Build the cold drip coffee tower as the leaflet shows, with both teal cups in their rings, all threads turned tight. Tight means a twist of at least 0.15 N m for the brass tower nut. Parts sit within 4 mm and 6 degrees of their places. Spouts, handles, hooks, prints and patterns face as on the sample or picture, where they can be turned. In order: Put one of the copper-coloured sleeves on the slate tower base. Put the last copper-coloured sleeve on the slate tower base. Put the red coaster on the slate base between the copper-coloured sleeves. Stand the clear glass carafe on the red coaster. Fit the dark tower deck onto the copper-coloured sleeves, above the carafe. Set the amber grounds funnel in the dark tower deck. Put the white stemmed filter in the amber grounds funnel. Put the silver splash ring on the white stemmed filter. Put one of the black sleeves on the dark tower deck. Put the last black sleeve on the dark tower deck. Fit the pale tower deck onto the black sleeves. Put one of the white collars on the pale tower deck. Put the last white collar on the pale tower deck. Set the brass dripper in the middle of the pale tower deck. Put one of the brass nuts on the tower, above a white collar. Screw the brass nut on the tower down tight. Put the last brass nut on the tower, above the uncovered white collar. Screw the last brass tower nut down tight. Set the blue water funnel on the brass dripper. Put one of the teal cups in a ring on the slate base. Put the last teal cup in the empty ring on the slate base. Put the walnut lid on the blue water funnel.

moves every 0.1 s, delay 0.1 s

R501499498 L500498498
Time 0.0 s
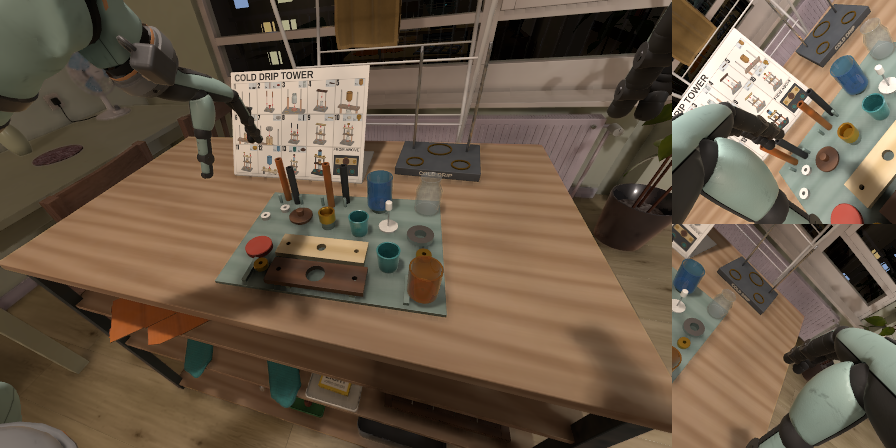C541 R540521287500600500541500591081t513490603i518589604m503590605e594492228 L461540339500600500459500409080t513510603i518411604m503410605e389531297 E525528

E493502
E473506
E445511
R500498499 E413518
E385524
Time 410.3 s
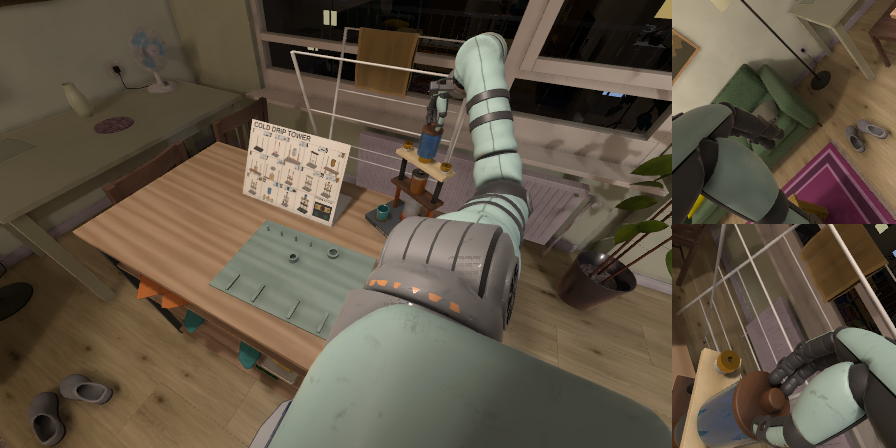C546 R565584423501600499496501600030t512518604i520560605m506560605e572581341 L359545217500600500589500454080t513510603i518411604m503410605e405531142 E437546

R497468489i500503500
R494467479e506490499
R491472469
R491480467
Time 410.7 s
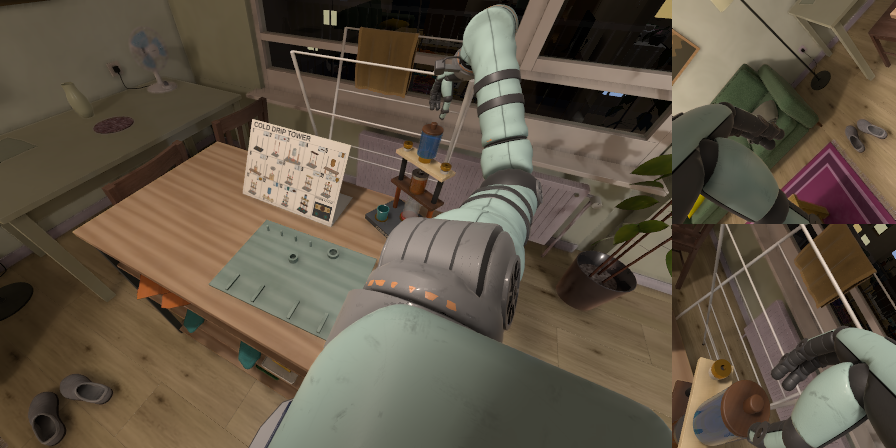C546 R564574420500600500496500600039t512514604i520565605m506565605e573576341 L359545217500600500589500454080t513510603i518411604m503410605e405531142 E437546

R493486472
R495490481
R497494490
R498497496
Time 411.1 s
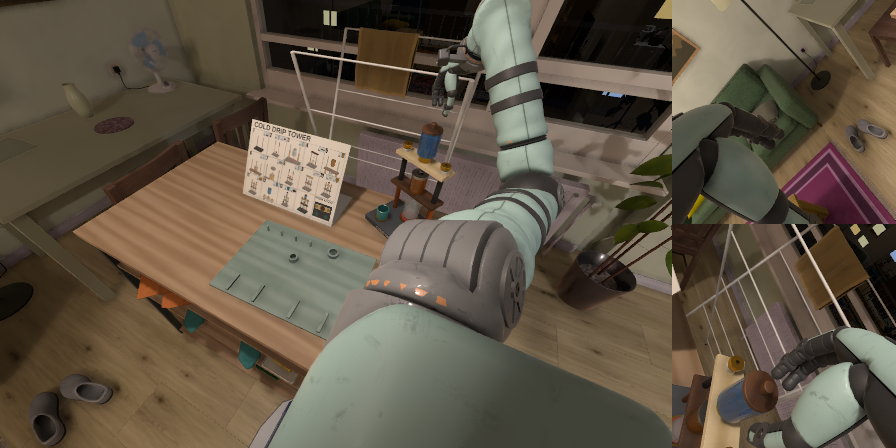C546 R561566408501600500496500600039t512513604i520565605m506565605e579575337 L359545217500600500589500454080t513510603i518411604m503410605e405531143 E437546

R499498498
hold
hold
hold
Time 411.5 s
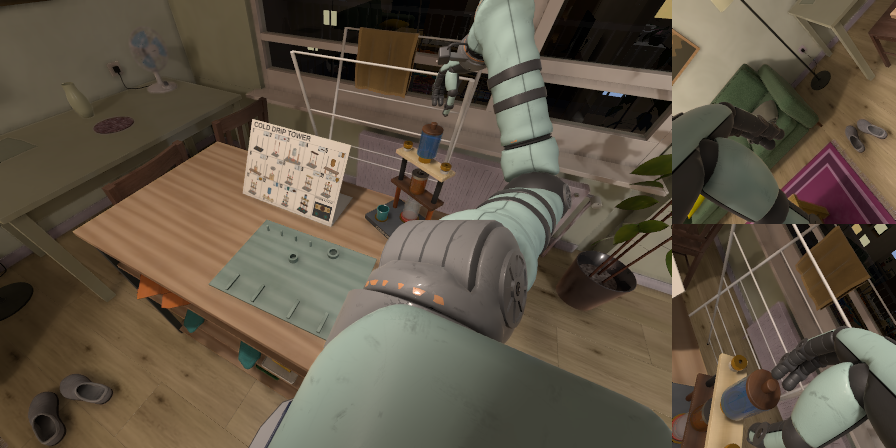C546 R560566407501600500496500600039t512513604i520565605m506565605e580574336 L359545217500600500589500454080t513510603i518411604m503410605e405531142 E437546

hold
hold
hold
hold
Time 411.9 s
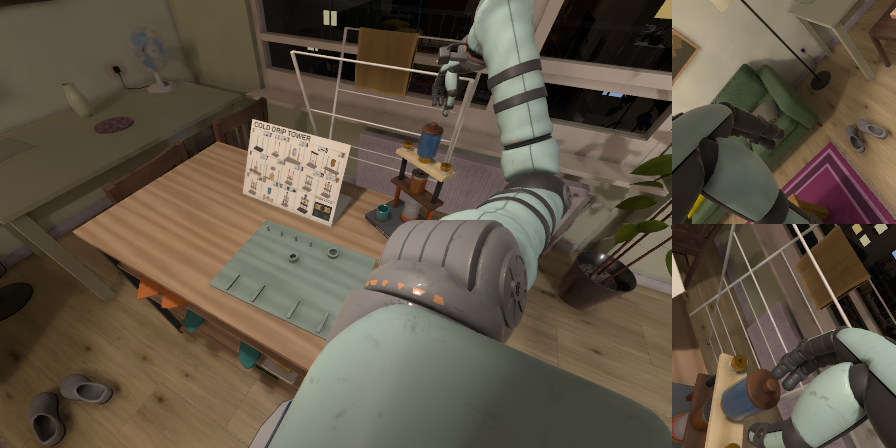C546 R560566407500600500496500600039t512513604i520565605m506565605e580574336 L359545217500600500589500454080t513510603i518411604m503410605e405531142 E437546

hold
hold
hold
hold
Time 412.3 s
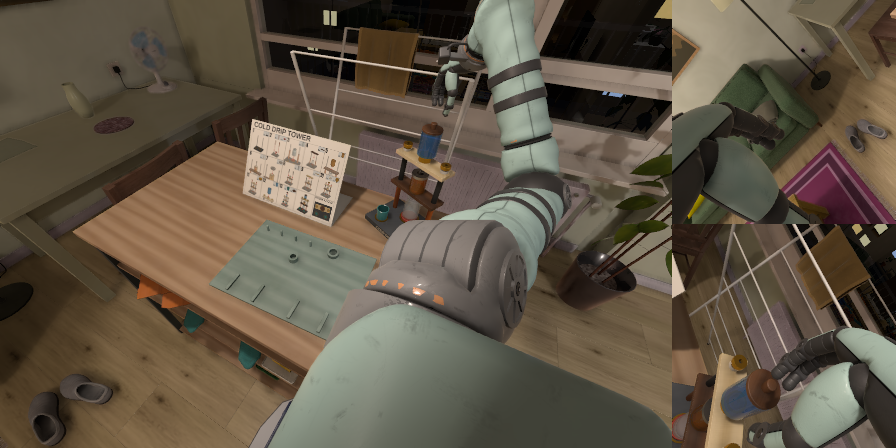C546 R560566407500600500496500600039t512513604i520565605m506565605e580574336 L359545217500600500589500454080t513510603i518411604m503410605e405531142 E437546

done
